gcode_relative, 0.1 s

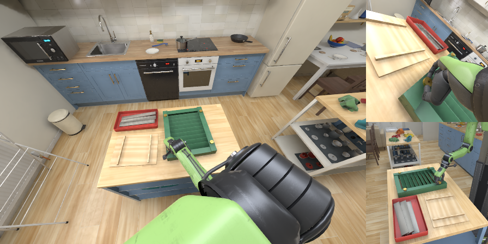R 465 -177 53, 0 0 -100, 100 -6 0, 8, tips 15 31 107, 19 65 109, 7 44 72, -10 41 64. Base. Head -35 52. Camera 111 -44 818, 51 -35 -79, -57 -82 0

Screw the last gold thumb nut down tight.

G91 G1 X0.0 Y0.0 Z0.0 A0.0 B0.0 C0.0 S6.8
M100 (thumb) -0.3 -6.2 0.8
M100 (index) -0.3 4.8 0.9
